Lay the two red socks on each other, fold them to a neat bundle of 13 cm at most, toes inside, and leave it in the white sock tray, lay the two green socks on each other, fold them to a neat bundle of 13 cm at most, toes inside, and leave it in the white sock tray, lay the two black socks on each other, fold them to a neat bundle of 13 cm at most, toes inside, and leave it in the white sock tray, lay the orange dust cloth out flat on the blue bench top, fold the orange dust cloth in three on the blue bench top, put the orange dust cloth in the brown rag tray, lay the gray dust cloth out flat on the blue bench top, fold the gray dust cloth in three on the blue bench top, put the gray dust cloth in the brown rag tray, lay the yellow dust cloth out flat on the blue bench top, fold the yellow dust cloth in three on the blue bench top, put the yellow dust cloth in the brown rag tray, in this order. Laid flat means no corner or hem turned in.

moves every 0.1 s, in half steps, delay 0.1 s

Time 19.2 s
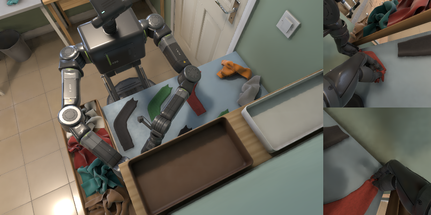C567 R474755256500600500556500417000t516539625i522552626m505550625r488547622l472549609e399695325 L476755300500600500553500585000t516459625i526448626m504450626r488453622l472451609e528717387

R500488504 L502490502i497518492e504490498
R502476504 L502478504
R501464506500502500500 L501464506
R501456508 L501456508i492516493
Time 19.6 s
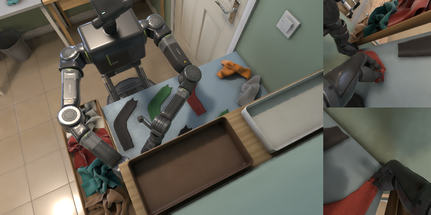C567 R474754256500600500556500417000t516539625i522552626m505551625r488547622l472549609e398694325 L476754300500600500553500585000t516456624i527448626m504449626r488453622l472451609e529715387

R499456510500502500500 L501456510500502500500i491513494
R501460510 L503460510500504500500i493515493
R503464512500502500500 L503464510i499518492
R502466516500504500500e498474504 L504466515500504500500t506472486
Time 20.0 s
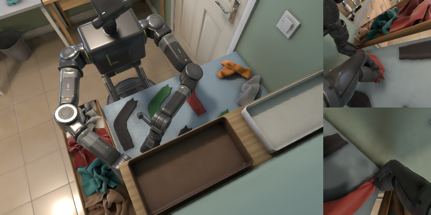C567 R474746257500600500555500417000t516539625i522552626m505551625r488547622l472549609e397690325 L477746302500600500554500584000t512455624i519445626m503448627r488453622l472451609e530711387

R499466524500506500500 L508468523500506502500
R498468534500508500500 L511468531500508502500
R497470544500510500500 L516470538500510500500
R498470554500512500500 L517470546500512500500
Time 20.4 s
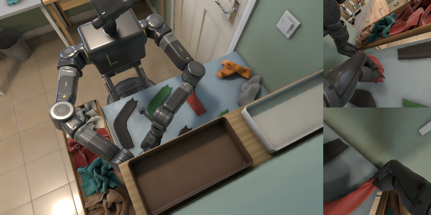C567 R474739262500600500551500414000t516539625i522552626m505551625r488547622l472549609e393682325 L478739306500600500558500582000t512455624i517444626m503448627r488453622l472451609e534709390

R498470560500516500500 L522470555500514500500
R497472568502518500500 L525474563500518500500
R496474574502518500500 L527476567500520500500
R496476578500518502500 L529478569502520500500e542496541
